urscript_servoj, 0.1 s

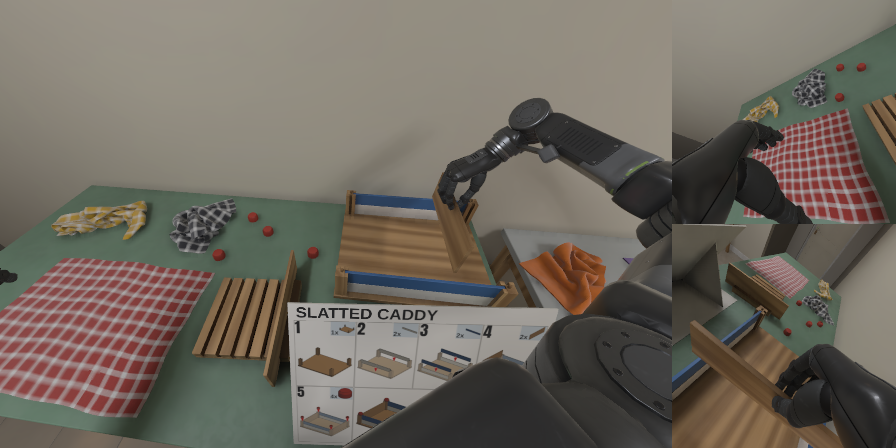R joints 79 85 -77 76 126 -86 -73, 366 -508 225, -9 5 -99, 43 90 1, 3, tips 15 38 124, 20 57 125, 4 56 124, -12 54 121, -28 55 109. L joints 76 82 -55 123 81 -76 31, 400 337 314, 1 0 -100, -98 17 0, 96, tips 15 12 123, 21 -106 124, 4 -106 125, -13 -107 122, -28 -104 102. Torso joints 393. Base. Head -25 45. Camera 64 -36 627, 64 -30 -71, -42 -91 0
servoj([1.3818, 1.4845, -1.3476, 1.3205, 2.1988, -1.5083, -1.2727]) # right
rq_move(247) # right
set_thumb([0.015, 0.038, 0.124]) # right
set_index([0.020, 0.057, 0.125]) # right
set_middle([0.004, 0.056, 0.124]) # right
set_ring([-0.012, 0.054, 0.121]) # right
set_little([-0.028, 0.055, 0.109]) # right
servoj([1.3235, 1.4358, -0.9641, 2.1432, 1.4103, -1.3299, 0.5353]) # left
rq_move(0) # left
set_thumb([0.015, 0.012, 0.123]) # left
set_index([0.021, -0.106, 0.124]) # left
set_middle([0.004, -0.106, 0.125]) # left
set_ring([-0.013, -0.107, 0.122]) # left
set_little([-0.028, -0.104, 0.102]) # left
set_torso([0.393])
set_base([0.000, 0.000, 0.0000])
set_head([-0.4377, 0.7840])

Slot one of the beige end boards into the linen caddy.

servoj([1.3642, 1.5096, -1.3424, 1.2489, 2.2077, -1.5589, -1.3558]) # right
rq_move(255) # right
set_thumb([0.016, 0.055, 0.118]) # right
set_index([0.020, 0.046, 0.120]) # right
set_middle([0.004, 0.051, 0.122]) # right
set_ring([-0.012, 0.053, 0.120]) # right
